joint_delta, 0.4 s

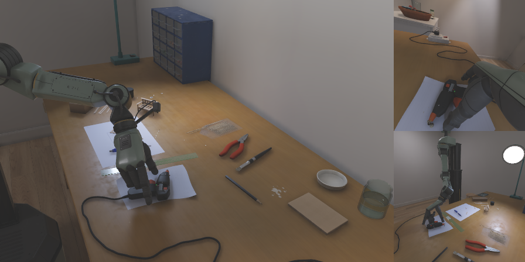R joints -58 40 41 -42 -64 106, 570 557 25, 20 30 -93, 88 -47 3, 83, tips 19 -13 147, 19 125 149, 8 53 89, -13 48 79. Torso joints 636. Camera 1296 314 626, -77 41 -49, 46 89 2

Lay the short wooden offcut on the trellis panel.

R503430671523471366481t500515502i500488502m500500499r500499499
